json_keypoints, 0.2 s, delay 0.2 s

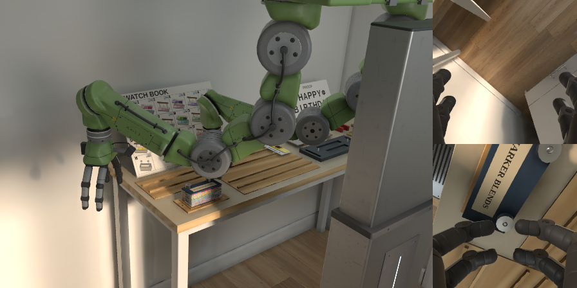R 443 118 59, 3 -6 -100, 85 53 0, 20, tips 18 -18 131, 18 18 131, -18 17 130, -18 -17 130. L 382 509 143, 0 0 -100, -72 69 0, 126, tips 18 72 147, 18 -72 147, -18 -71 147, -18 71 147. Base. Camera -591 863 711, 74 -55 -39, -58 -82 4
{"right": {"points": [438.6, 125.0, 178.9, 425.7, 107.3, 59.3, 459.8, 128.4, 59.2], "thumb": [18.2, -17.5, 130.7], "index": [18.4, 18.5, 130.6], "middle": [-18.4, 16.7, 130.2], "ring": [-18.4, -16.7, 130.4]}, "left": {"points": [381.6, 509.9, 263.5, 328.7, 559.8, 143.2, 434.4, 459.0, 143.7], "thumb": [18.4, 71.7, 146.6], "index": [18.4, -71.8, 146.8], "middle": [-18.4, -71.1, 146.7], "ring": [-18.4, 71.3, 146.9]}, "base": [0.0, 0.0, 0.000]}

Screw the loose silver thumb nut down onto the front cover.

{"right": {"points": [443.1, 130.1, 181.7, 443.1, 108.6, 62.1, 457.8, 144.2, 61.9], "thumb": [18.2, -17.9, 130.8], "index": [18.4, 17.8, 130.5], "middle": [-18.4, 16.6, 130.2], "ring": [-18.4, -17.0, 130.3]}, "left": {"points": [381.6, 510.0, 263.4, 328.7, 559.9, 143.3, 434.4, 459.1, 143.6], "thumb": [18.4, 71.7, 146.7], "index": [18.4, -71.7, 146.9], "middle": [-18.4, -70.8, 146.8], "ring": [-18.4, 71.2, 147.0]}, "base": [0.0, -0.1, 0.000]}
